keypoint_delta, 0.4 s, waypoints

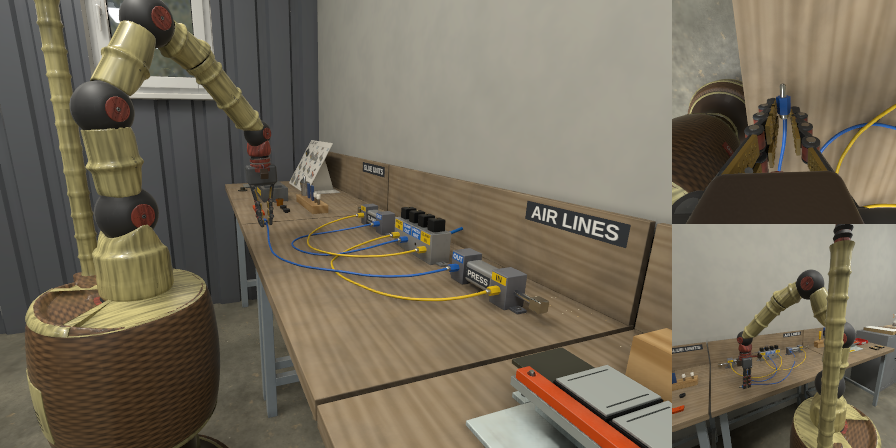R -233 306 1234, 3 100 5, 94 -5 34, 16. Base. Camera 365, 0 25 97, 100 0 0

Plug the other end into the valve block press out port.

R562464415559486571530480547 B500499500
